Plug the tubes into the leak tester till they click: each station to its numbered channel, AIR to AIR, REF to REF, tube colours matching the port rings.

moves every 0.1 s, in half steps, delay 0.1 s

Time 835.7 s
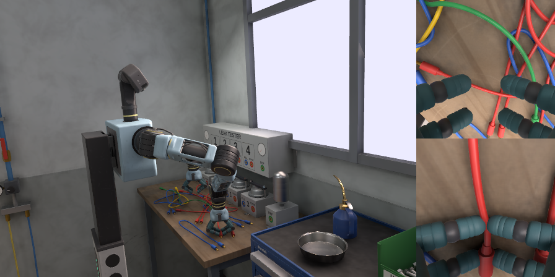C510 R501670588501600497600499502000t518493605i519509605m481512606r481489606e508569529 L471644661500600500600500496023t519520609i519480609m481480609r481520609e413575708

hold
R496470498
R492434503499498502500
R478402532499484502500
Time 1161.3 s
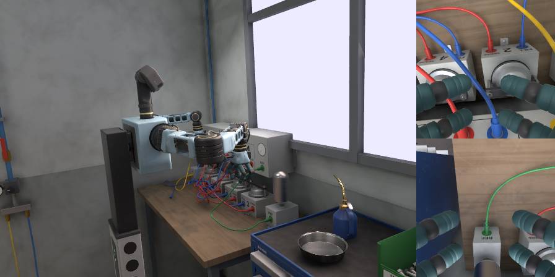C510 R526604578499600499457500590046t519469615i519531615m481531615r481469615e494553508 L478603738505600502474500597023t519520609i519481609m481480609r481520609e399553740

L405552447498598504500
L414564456498600504500
L423572462500600504500
L429576468500600504500
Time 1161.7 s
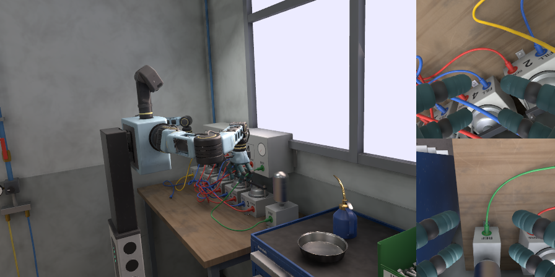C510 R526604578499600499457500590046t519469615i519531615m481531615r481469615e494553509 L463610729504600499525500597023t519520609i519481609m481480609r481520609e385553737

L433578474500600504500
L435582478501598503500
L435586478501598503500
L434590477502598501500
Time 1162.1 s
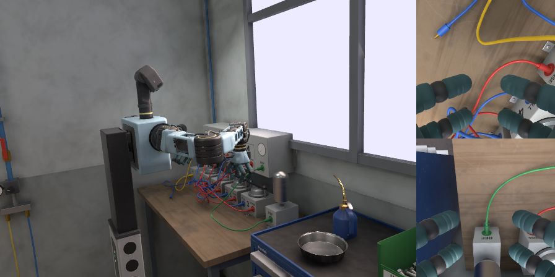C510 R526604578499600499457500590046t519469615i519531615m481531615r481469615e494553509 L452623725501600498571500570023t519520609i519481609m481480609r481520609e377553735

L430594475502598501500
Re502498501 L424602474502596501500e471502486
L420606472502590501500
L424602474500570500500
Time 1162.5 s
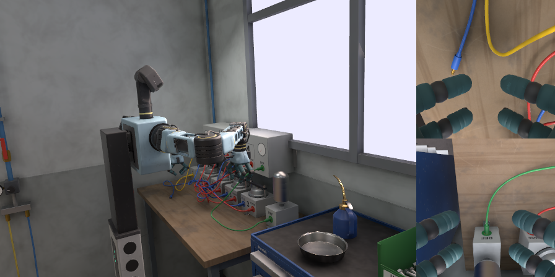C510 R526604578499600499457500590046t519469615i519531615m481531615r481469615e494553509 L442637721500600499597501525023t519520609i519481609m481480609r481520609e373552733

L432588476500546500500
L452560484
hold
hold
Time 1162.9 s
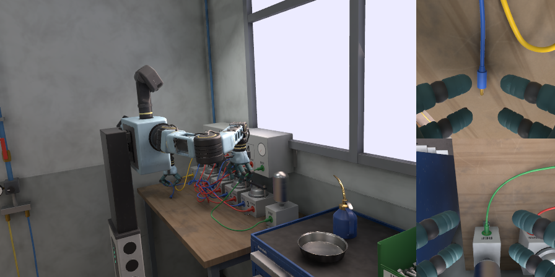C510 R525604578499600499457500590046t519469615i519531615m481531615r481469615e494552509 L431652718499600500600501494023t519520609i519481609m481480609r481520609e371553732

hold
hold
hold
L499522502501500498500
L502544505503500499500
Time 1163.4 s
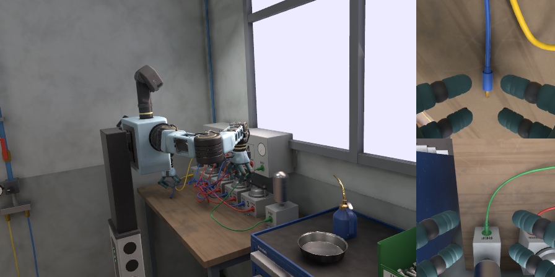C510 R526604578499600499457500590046t519469615i519531615m481531615r481469615e494552509 L430654717499600500600501492023t519520609i519481609m481480609r481520609e371553732

L502562510
L504566511504498497500
L501564507
L500556504
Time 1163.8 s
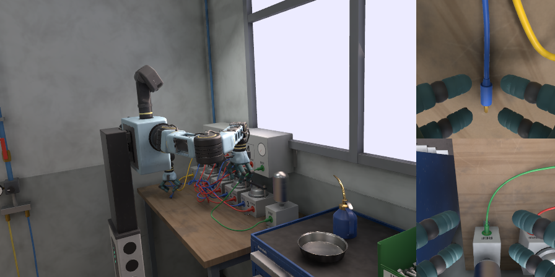C510 R526604578499600499457500590046t519469615i519531615m481531615r481469615e494553509 L431662719499600501600501493023t519520609i519481609m481480609r481520609e376556734

L497546501
L498534499
hold
L498510499
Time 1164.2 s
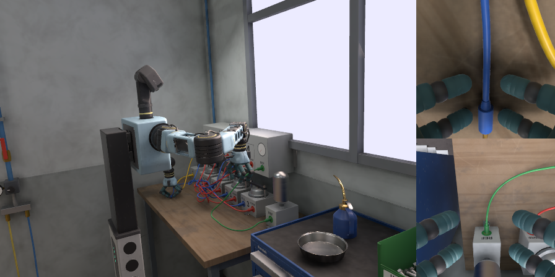C510 R525604578499600499457500590046t519469615i519531615m481531615r481469615e494552509 L431670719501600501600500493023t519520609i519481609m481480609r481520609e380560735

Lt500495500i500505500m500505500r500495500
Lm500504501
Lt500495500m500504501
Lt500495501i500504501m500504501r500496501
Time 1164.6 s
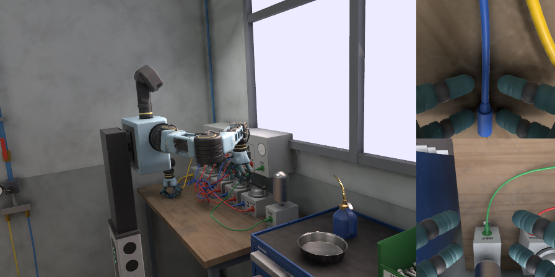C510 R526604578499600499457500590046t519469615i519531615m481531615r481469615e494552509 L431670719501600501600499493016t519516609i519484608m481483608r481516608e380560736

Lt500496501i500504501m500504501r500496501
Lt500496501i500504501m500499501r500501501
Lt500495501i500504501
Lt500495500i500504500
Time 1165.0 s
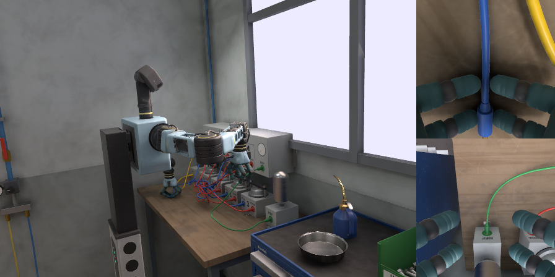C510 R526604578499600499457500590046t519469615i519531615m481531615r481469615e494552509 L431670719501600501600499493006t519511609i519489609m481486608r481513608e380560736

Lt500495500i500504500
Lt500499500i500501500m500500501r500500501
Lt500493494i500511492m500511493r500489493
Lt500487488i500520481m500521483r500479483
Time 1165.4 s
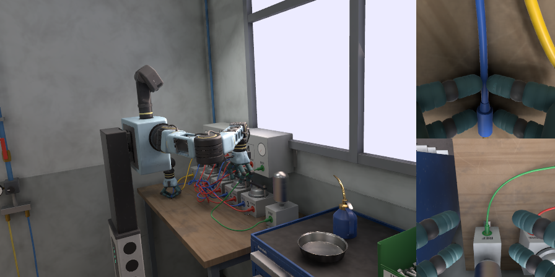C510 R526604578499600499457500590046t519469615i519531615m481531615r481469615e494553509 L431670719501600502600499493002t519508609i519490609m481485608r481514608e381560736

Lt500483482i500525472m500524474r500476474
Li500524473m500523476r500477475
Lt500484484m500522477r500477476
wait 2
L500466500
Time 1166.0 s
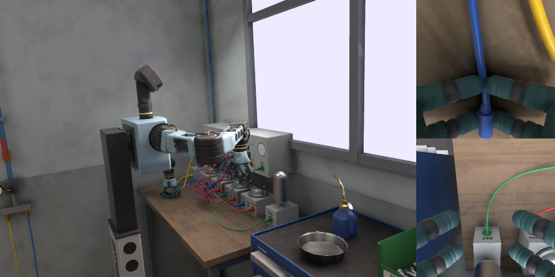C510 R526604578499600499457500590046t519469615i519531615m481531615r481469615e494553509 L431670719501600501600499494000t519507607i519491607m481489606r481512607e381560736

L506426501500498500500
L522382500500478500500
L539356497500456500500
L556348494500432500500
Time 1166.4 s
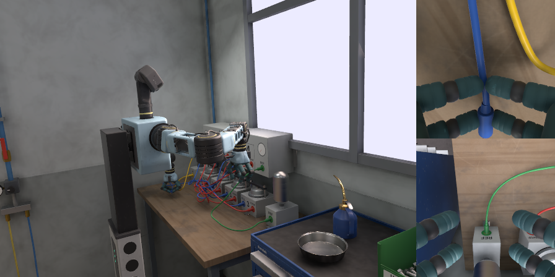C510 R526604578499600499457500590046t519469615i519531615m481531615r481469615e494553509 L433659720501600501600499499000t519507607i519491607m481489606r481512607e376557734

L570350494499416502500
L576360495499406502500
L579370494499402502500
L580378490500400500500
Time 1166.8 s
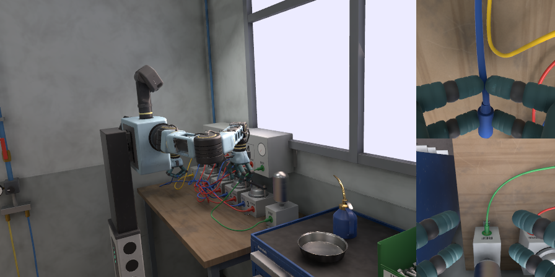C510 R526604578499600499457500590046t519469615i519531615m481531615r481469615e494553509 L444637719500600502591500541000t519507607i519491607m481489606r481512607e374553733

L581386484500398500500
L584392478498398499500
L586398473498396499500e592498527
L593404469500398500500e606492525
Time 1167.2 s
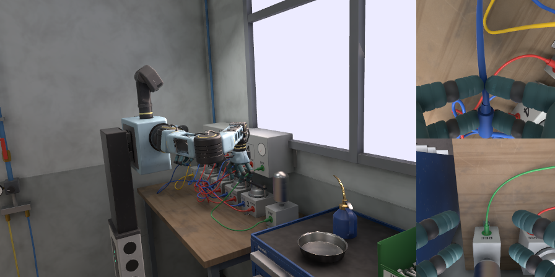C510 R525604578499600499457500590046t519469615i519531615m481531615r481469615e494552509 L457620717499600501557500582000t519507607i519491607m481489606r481512607e382554737

L601410467500398500500e619488520
L615426469500398500500e633490511
L630446474500400500500i500523474e641492502
L640484490501406498500e640498490
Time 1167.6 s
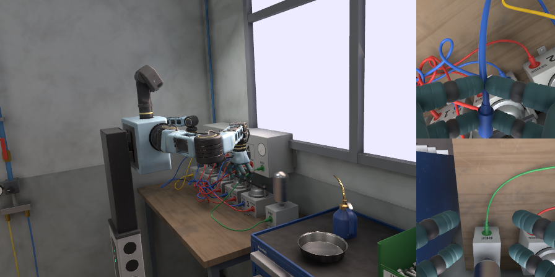C510 R526604578499600499457500590046t519469615i519531615m481531615r481469615e494552509 L473606713499600500505500600000t519507607i519491607m481489606r481512607e400553740

L641520506501416498500e631504481
L625542521501438498500
L602548527501460498500
L566536523
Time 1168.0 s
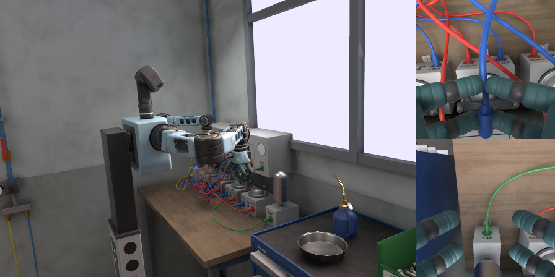C510 R526604578499600499457500590046t519469615i519531615m481531615r481469615e494553509 L495608713498600500463499593000t519507607i519491607m481489606r481512607e421553738

hold
hold
hold
hold
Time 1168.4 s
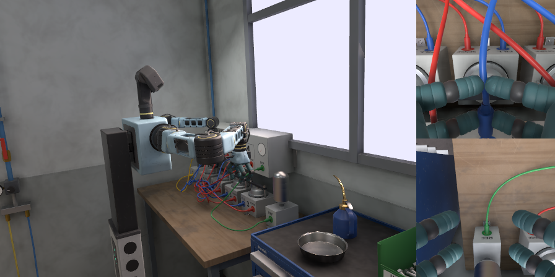C510 R526604578499600499457500590046t519469615i519531615m481531615r481469615e494553508 L501612715499600500458499591000t519507607i519491607m481489606r481512607e428555736

hold
hold
hold
hold
hold
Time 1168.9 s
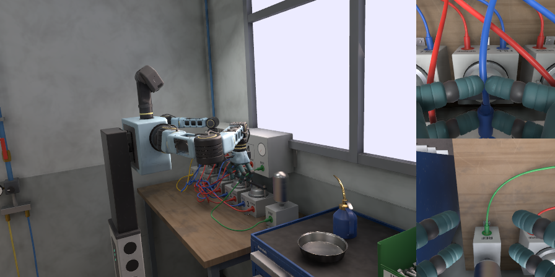C510 R526604578499600499457500590046t519469615i519531615m481531615r481469615e494553508 L501612716499600500458499591000t519507607i519491607m481489606r481512607e427555736

L503500504500496496500
L508500506501494494500
L512500508
L514500509
L514500507
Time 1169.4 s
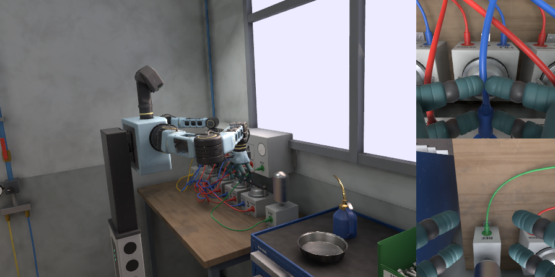C510 R526604578499600499457500590046t519469615i519531615m481531615r481469615e494553508 L502612717501600500456500590000t519507607i519491607m481489606r481512607e427555736

L514500507
L514500507501500498500
L514498507502500496500
L515498510503500495500
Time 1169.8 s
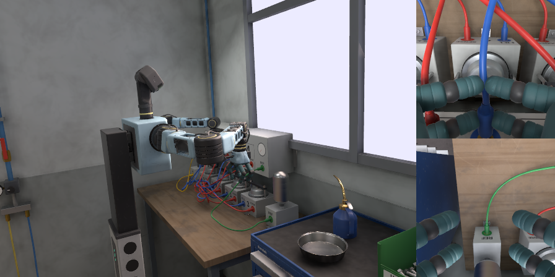C510 R526604578499600499457500590046t519469615i519531615m481531615r481469615e494553508 L505612718502600501456500590000t519507607i519491607m481489606r481512607e429555735

L517500511503500493500
L521500512
L519500511
L521498512
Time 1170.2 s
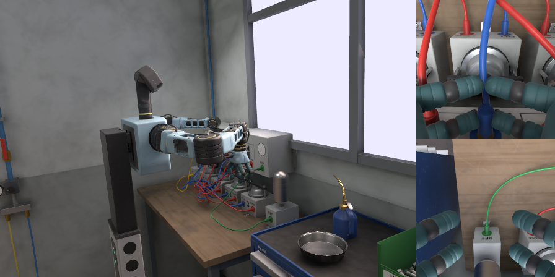C510 R525604578499600499457500590046t519469615i519531615m481531615r481469615e494553509 L506613718505600502456500590000t519507607i519491607m481489606r481512607e430556735

L524498514
L524500514
hold
hold
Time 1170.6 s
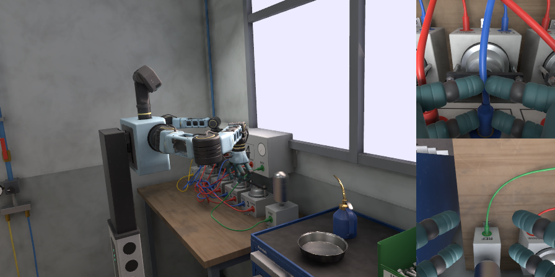C510 R525604577499600500457500590046t519469615i519531615m481531615r481469615e494553509 L508612719505600502456500590000t519507607i519491607m481488606r481512607e431556734

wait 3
L516500508
L507500503t500487488i500521479m500520481r500480480
L498500499t500497495i500510491m500510492r500489491
L496500498t500509501i500495500m500497501r500503500
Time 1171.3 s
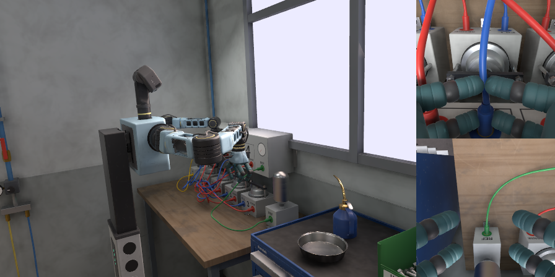C510 R524604577499600500457500590046t519469615i519531615m481531615r481469615e494553509 L508612719506600503456500590000t519507607i519491607m481488607r481512607e431556734

Lt500512502i500489502m500492502r500508502
L496500498t500513503i500487503m500491503r500508502
L493498497t500508502i500491502m500492502r500507502
L485488495t500502501i500497501m500497501r500503501
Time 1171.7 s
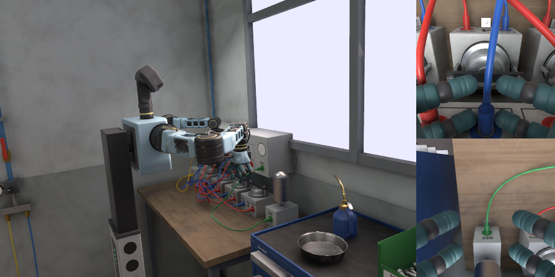C510 R526604578499600499457500590046t519469615i519531615m481531615r481469615e494553509 L508613719505600502456500590018t519518609i519483608m481483608r481518608e430556735

L479476492t500499500r500501500
L468452493m500501500r500499500
L452432494
L420422504
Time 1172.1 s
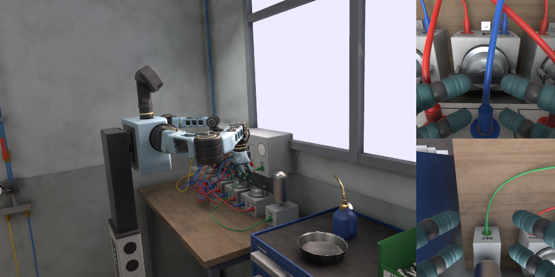C510 R525604578499600499457500590046t519469615i519531615m481531615r481469615e494553508 L505610718505600502456500590023t519520609i519480609m481479609r481521609e428555736

L390424516498500504500t500504500i500496500m500496500r500504500
L364436528497500505500e380478522
L351448537497500507500t500505500i500495500m500495500r500505500e370484515
L347458541496500509500t500504502i500495502m500496502r500505502e364490505
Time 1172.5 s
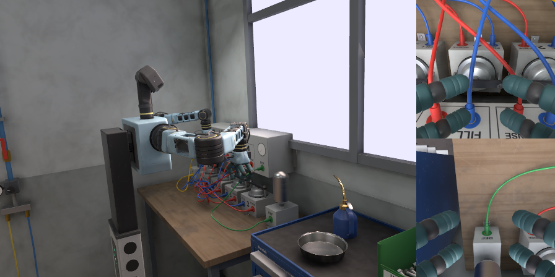C510 R526604578499600499457500590046t519469615i519531615m481531615r481469615e494553508 L492598720505600502456500590028t519523609i519478609m481478609r481522609e415551739

L351464541496500509500m500497502r500503502e365494495
L364470537t500506505i500493505m500494505r500506505
L388474530497500507500
L422482518
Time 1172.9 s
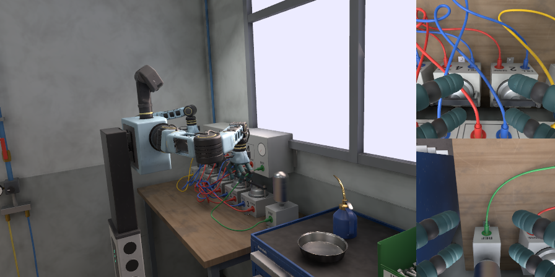C510 R525604578499600499457500590046t519469615i519531615m481531615r481469615e494552509 L469592726502600500456501590038t519527612i519473612m481473611r481527612e393550739

hold
L480496504m500499501r500501501
hold
hold
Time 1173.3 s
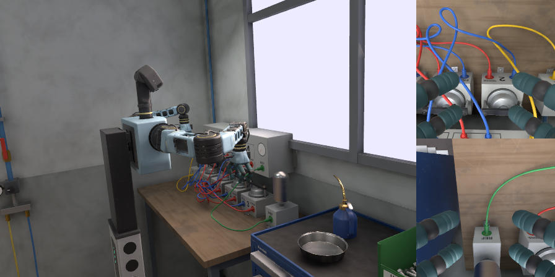C510 R525604578499600499457500590046t519469615i519531615m481531615r481469615e494552509 L459590729500600499456501590045t519531615i519469615m481470614r481531614e385550737

hold
hold
hold
hold
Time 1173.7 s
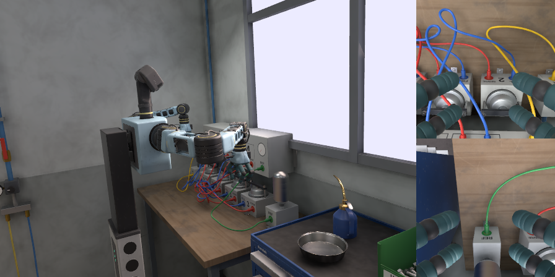C510 R526604578499600499457500590046t519469615i519531615m481531615r481469615e494552509 L459590729500600499456501590045t519531615i519469615m481469615r481531615e385550737

hold
hold
hold
hold
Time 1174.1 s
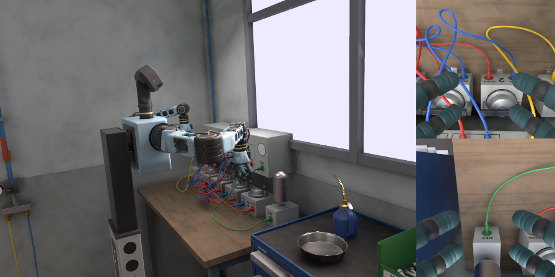C510 R526604578499600499457500590046t519469615i519531615m481531615r481469615e494552509 L459590729500600499456501590045t519531615i519469615m481469615r481531615e385550737

hold
hold
hold
hold
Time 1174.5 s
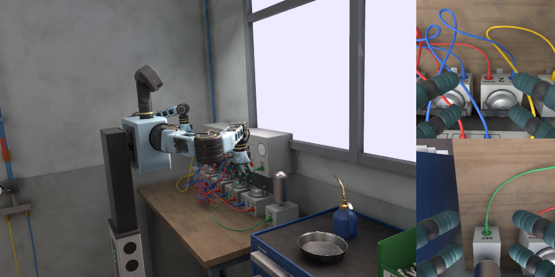C510 R526604578499600499457500590046t519469615i519531615m481531615r481469615e494552509 L459590729500600499456501590045t519531615i519469615m481469615r481531615e385550737

done
